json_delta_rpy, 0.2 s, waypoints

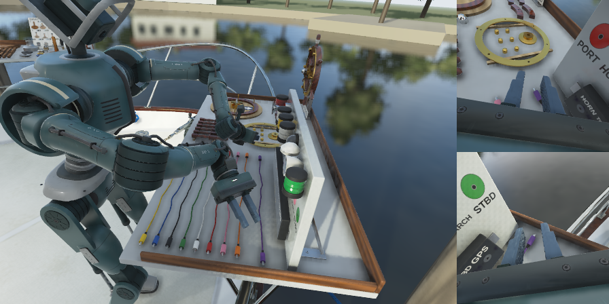R 549 -241 996, 54 -69 -48, -78 -62 1, 27. L 546 226 994, 47 74 -48, 84 -54 0, 27. Base. Camera 516 -734 1494, -6 85 -52, 99 10 6

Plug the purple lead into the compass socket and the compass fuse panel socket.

{"right": {"position": {"x": 33.0, "y": -15.3, "z": -41.6}, "rotation": {"roll": 5.1, "pitch": 3.8, "yaw": -18.2}}, "left": {"position": {"x": 29.9, "y": 0.1, "z": -41.0}, "rotation": {"roll": -5.4, "pitch": 3.5, "yaw": 21.0}}, "base": {"forward": -0.6, "left": 0.1, "turn_left": 0.0}}
